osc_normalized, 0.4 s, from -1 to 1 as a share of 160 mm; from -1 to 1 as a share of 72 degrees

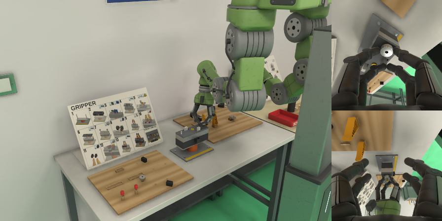R 416 -206 190, 6 45 -89, -99 13 0, 72, tips 19 -44 146, 18 44 146, -18 44 146, -18 -44 146. L 430 -33 143, -9 19 -98, -92 -39 0, 23, tips 19 19 147, 18 -20 147, -18 -7 143, -18 7 143. Base. Camera -383 977 762, 67 -63 -40, -69 -72 -2

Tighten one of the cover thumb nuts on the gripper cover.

[0.000, 0.000, 0.000, 0.000, 0.000, 0.000, -0.14, 0.000, 0.000, 0.000, 0.000, 0.000, 0.000, 0.000, 0.000, 0.000, 0.000, 0.000, 0.000, -0.034, -0.027, 0.008, 0.003, -0.005, 0.345, 0.53, 0.000, 0.024, -0.004, 0.000, -0.027, -0.003, 0.000, -0.028, 0.001, 0.000, 0.028, 0.001, 0.000, 0.000, 0.000]
